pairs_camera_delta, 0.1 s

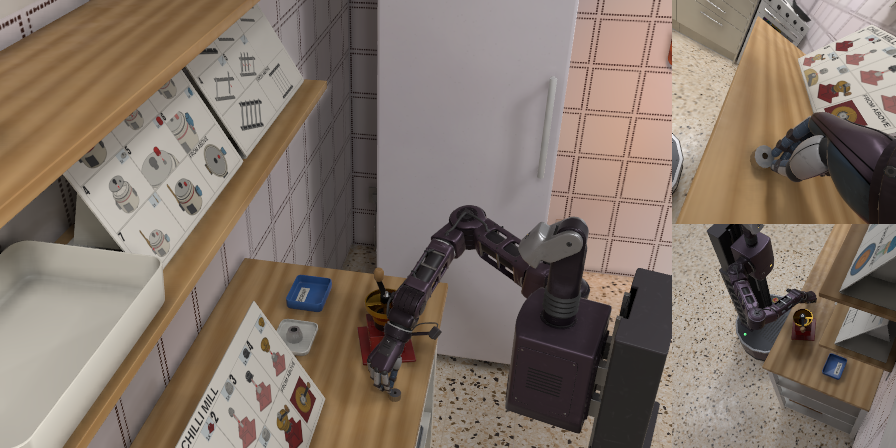R 120 371 1758, 5 86 52, -66 42 -62, 1, tips 13 32 104, 20 46 106, 5 46 105, -8 34 56, -18 33 50. Base. Camera 1281, -3 -85 -53

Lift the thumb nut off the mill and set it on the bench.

position x=+0 y=-9 z=-5 rotation rx=+0.1 ry=+0.0 rz=+0.0 grip=+21 thumb thumb_x=+0 thumb_y=-14 thumb_z=+0 index index_x=+0 index_y=+16 index_z=-1 middle middle_x=+0 middle_y=+16 middle_z=+0 ring ring_x=+0 ring_y=+0 ring_z=+0 little little_x=+0 little_y=+0 little_z=+0 | base forward=+0 left=+0 turn_left=+0.0
